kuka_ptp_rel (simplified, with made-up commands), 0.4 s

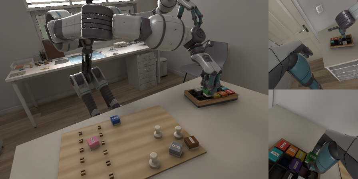R joints 124 6 -108 77 61 -85 108, 855 112 75, 3 -2 -100, 84 -54 3, 16, tips 22 33 153, 23 83 155, 9 55 81. L joints 86 89 -31 127 82 -82 39, 564 423 324, 0 0 -100, -100 0 0, 119, tips 22 14 152, 30 -130 154, 6 -130 154. Torso joints 421. Camera 1090 -558 425, -67 59 -44, 70 71 -10

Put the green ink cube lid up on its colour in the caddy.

R: PTP_REL {A1 -0.21, A2 0.12, A3 0.05, A4 0.07, A5 -0.21, A6 -0.06, A7 0.90}
R: GRIP(0.6)
L: PTP_REL {A1 0.05, A2 -0.07, A3 0.04, A4 0.06, A5 -0.03, A6 -0.12, A7 0.07}
